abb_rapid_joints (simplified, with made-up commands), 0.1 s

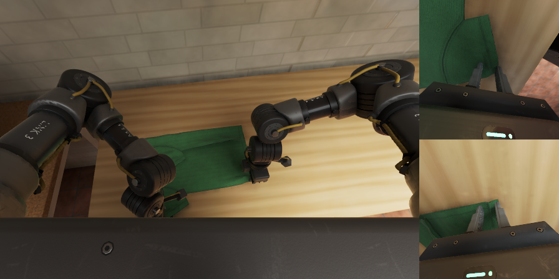R joints 73 20 -115 114 -68 -27 84, 360 -149 15, 0 0 -100, -99 -15 0, 26. L joints 70 8 -130 133 -71 -44 -46, 223 155 15, 0 -1 -100, -99 -15 0, 28. Torso joints 818. Base. Head 0 60. Camera 116 0 697, 50 0 -87, 0 -100 0
T_ROB_R: MoveAbsJ [73.0,19.7,-114.9,114.0,-67.9,-27.0,84.0], v10, fine, tool0;
T_ROB_R: g_MoveTo 25.9;
T_ROB_L: MoveAbsJ [69.8,8.0,-130.2,133.4,-70.9,-43.9,-46.4], v10, fine, tool0;
T_ROB_L: g_MoveTo 28.3;
Set_torso [818.1];
Set_base [0.0,0.0,0.0];
Set_head [0.0,60.3];

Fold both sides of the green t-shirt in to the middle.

T_ROB_R: MoveAbsJ [73.1,19.7,-114.8,113.5,-67.7,-26.7,83.4], v20, fine, tool0;
T_ROB_R: g_MoveTo 21.6;
T_ROB_L: MoveAbsJ [69.9,8.9,-129.7,132.9,-70.3,-43.5,-48.1], v40, fine, tool0;
T_ROB_L: g_MoveTo 26.3;
Set_head [-0.2,60.2];
